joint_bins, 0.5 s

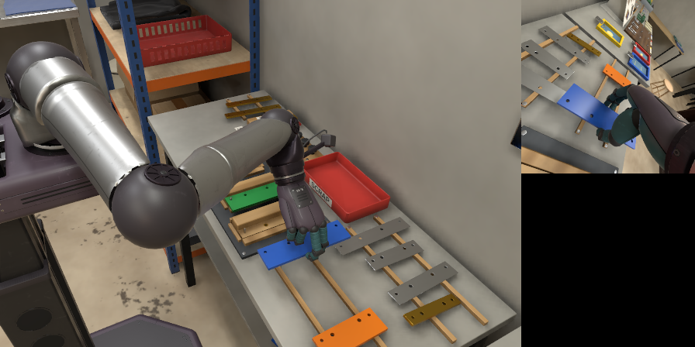R joints 77 96 73 111 51 -97 -52, 429 -241 921, 0 7 -100, -1 -100 -7, 45, tips 15 16 124, 23 77 125, 6 77 125, -10 42 56, -22 42 51. Torso joints 838. Base. Camera 76 -731 1552, 36 71 -61, 89 -46 0

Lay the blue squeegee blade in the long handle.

93 127 122 136 149 128 167 81 128 128 128 128 128 128 128 128 128 128 128 128 128 128 128 128 128 128 128
